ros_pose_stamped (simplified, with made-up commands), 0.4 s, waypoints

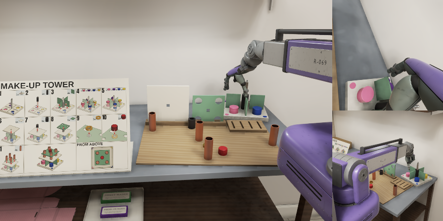R 752 58 122, 9 -17 -98, 88 47 0, 93, tips 15 -7 122, 23 101 120, 6 103 123, -8 32 78, -18 32 70. Base. Camera -376 524 538, 91 -13 -39, -14 -99 -1
pose: {position: {x: 0.7522, y: 0.0576, z: 0.1217}, orientation: {x: 0.514, y: 0.852, z: -0.048, w: 0.083}}
gripper: {position: 0.0931}
thumb: {thumb_x: 0.0150, thumb_y: -0.0073, thumb_z: 0.1222}
index: {index_x: 0.0234, index_y: 0.1013, index_z: 0.1199}
middle: {middle_x: 0.0064, middle_y: 0.1028, middle_z: 0.1232}
ring: {ring_x: -0.0084, ring_y: 0.0317, ring_z: 0.0781}
little: {little_x: -0.0179, little_y: 0.0322, little_z: 0.0699}
base: {forward: 0.0000, left: 0.0000, turn_left: 0.000}

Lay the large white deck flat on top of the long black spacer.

pose: {position: {x: 0.7465, y: 0.1053, z: 0.1837}, orientation: {x: 0.556, y: 0.827, z: -0.039, w: 0.072}}
gripper: {position: 0.0631}
thumb: {thumb_x: 0.0150, thumb_y: 0.0098, thumb_z: 0.1222}
index: {index_x: 0.0234, index_y: 0.0840, index_z: 0.1227}
middle: {middle_x: 0.0063, middle_y: 0.0849, middle_z: 0.1231}
ring: {ring_x: -0.0084, ring_y: 0.0315, ring_z: 0.0776}
little: {little_x: -0.0179, little_y: 0.0321, little_z: 0.0697}
